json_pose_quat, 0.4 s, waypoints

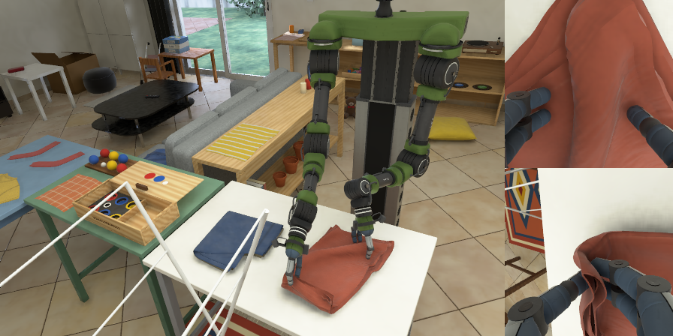R 821 -22 849, 46 8 -88, -87 -15 -47, 0, tips 0 -5 145, 12 10 148, -12 11 148. L 516 123 806, 0 0 -100, 73 69 0, 74, tips 0 46 146, 12 -45 147, -12 -45 146. Base. Camera 1599 426 1852, -69 -50 -52, -53 84 -9
{"right": {"position": [0.821, -0.022, 0.849], "rotation": [0.183, -0.741, 0.627, -0.156], "gripper": 0.000, "thumb": [0.000, -0.005, 0.145], "index": [0.012, 0.010, 0.148], "middle": [-0.012, 0.011, 0.148]}, "left": {"position": [0.516, 0.123, 0.806], "rotation": [0.001, -0.395, -0.919, 0.000], "gripper": 0.074, "thumb": [0.000, 0.046, 0.146], "index": [0.012, -0.045, 0.147], "middle": [-0.012, -0.045, 0.146]}, "base": [0.000, 0.000, 0.000]}

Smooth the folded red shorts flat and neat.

{"right": {"thumb": [0.000, 0.026, 0.125], "index": [0.012, -0.017, 0.133], "middle": [-0.012, -0.015, 0.134]}, "left": {"position": [0.512, 0.119, 0.803], "gripper": 0.085, "thumb": [0.000, 0.052, 0.146], "index": [0.012, -0.051, 0.147], "middle": [-0.012, -0.051, 0.146]}}
